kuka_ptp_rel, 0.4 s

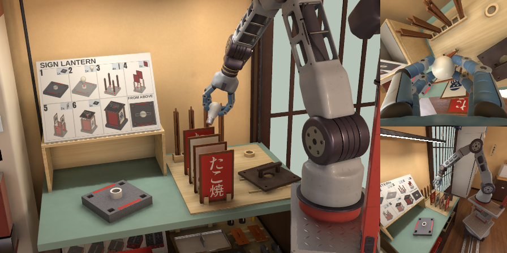R joints 56 24 109 25 30 105, 622 -463 1073, 35 -15 -92, -93 -1 -36, 32, tips 19 -24 146, 18 23 146, -18 24 146, -18 -25 146. Torso joints 483. Base. Camera 371 1147 1621, 20 -91 -36, -98 -20 -3

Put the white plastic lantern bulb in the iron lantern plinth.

PTP_REL {A1 -10.43, A2 -1.75, A3 4.47, A4 -0.81, A5 -10.60, A6 -4.90}
GRIP(16.2)
